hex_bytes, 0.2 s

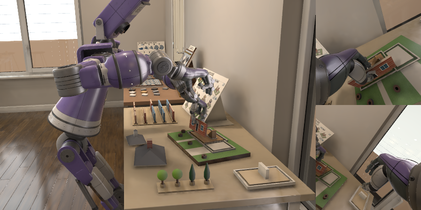R 156 275 1115, 38 91 19, 81 -42 40, 34, tips 15 22 124, 24 71 126, 6 71 126, -10 40 66. L 179 488 1440, -8 99 -7, -94 -9 -33, 13, tips 15 -32 124, 24 -59 126, 6 -60 125, -10 -44 55. Base. Camera 592, -1 27 96, 100 2 0

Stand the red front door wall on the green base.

800800800800800800A5A8008008008008008008008008008008008007FB8088008207FE801FFF7FA8178077FD7F07FE8067E6806800800800800800800
